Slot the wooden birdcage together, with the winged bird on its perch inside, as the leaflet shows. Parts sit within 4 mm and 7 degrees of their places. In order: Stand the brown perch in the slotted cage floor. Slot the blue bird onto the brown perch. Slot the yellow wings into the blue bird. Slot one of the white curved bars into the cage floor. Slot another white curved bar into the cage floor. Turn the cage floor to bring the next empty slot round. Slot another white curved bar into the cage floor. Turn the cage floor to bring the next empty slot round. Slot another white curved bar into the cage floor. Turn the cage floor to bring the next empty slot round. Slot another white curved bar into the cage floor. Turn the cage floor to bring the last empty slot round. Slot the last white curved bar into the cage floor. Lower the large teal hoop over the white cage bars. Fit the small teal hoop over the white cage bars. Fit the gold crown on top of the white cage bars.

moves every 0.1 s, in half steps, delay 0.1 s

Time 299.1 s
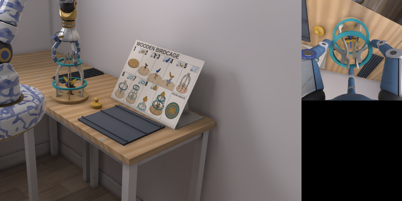C522 R416623655500600501444499583107t500436647i553529647m448528647e398515588

R499512498
R500510500i483489500m518490499
R500508500
R500506500
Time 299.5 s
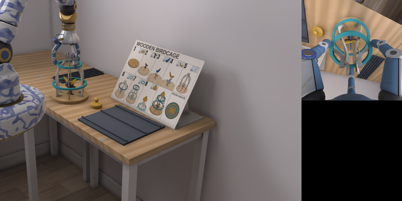C522 R416625655500600501444499583107t500435647i553528647m448528647e399516589

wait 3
Rt500506500i491495500m509495500
Rt500501500i499500500m500500501
Rt500499500i501501500m499501500
Rt500499500i501501500m499501500
Rt500498500i502501500m499501500
Rt500497500i502501500m498501500
Rt500495500i505504500m494504500
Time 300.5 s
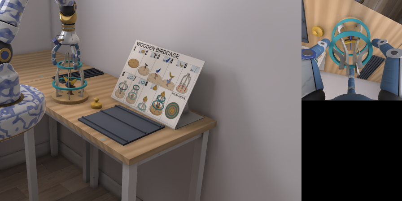C522 R416626655500600501444499583112t500433647i556530647m445530647e399516590

Rt500498500i504504500m495504500
hold
Rt500501500m499502500
Rt500501500i500501500
hold
R500494500
